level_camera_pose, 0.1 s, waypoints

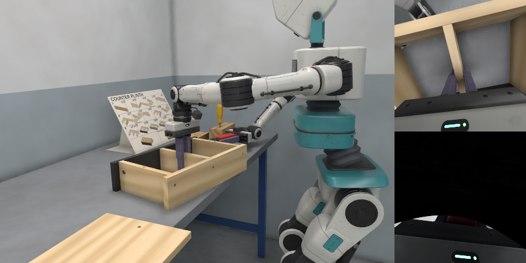R 77 354 1393, -74 -1 -67, 67 -1 -74, 42. L -59 369 1112, -1 100 -1, -67 -1 -74, 19. Base. Camera 420, -1 21 98, 100 3 0
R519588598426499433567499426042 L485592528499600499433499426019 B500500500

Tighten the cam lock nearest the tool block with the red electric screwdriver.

R522588597429500429571500429032 L486591530500600500430500429000 B499500500
